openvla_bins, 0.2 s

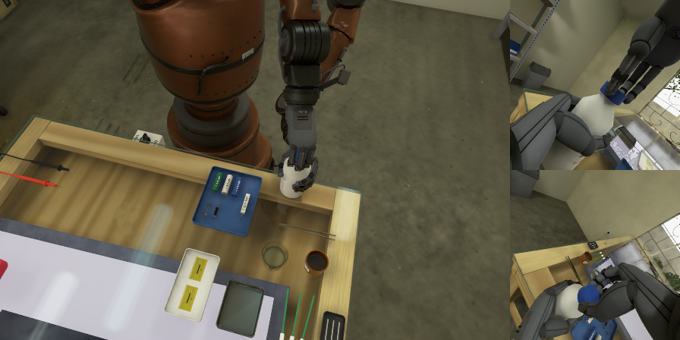R 93 -29 675, -3 51 86, 2 86 -50, 27, tips 13 19 104, 18 59 105, 3 59 105, -10 53 102. L 76 19 719, -58 69 -44, -82 -51 28, 28, tips 13 -18 102, 18 -60 103, 3 -56 105, -10 -60 102. Camera 698, 3 -51 -86

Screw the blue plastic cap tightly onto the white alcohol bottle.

129 129 127 125 164 187 40 128 125 129 128 129 128 128 129 128 128 128 128 128 128 128 128 128 128 40 128 128 128 128 128 128 128 128 128 128 128 128
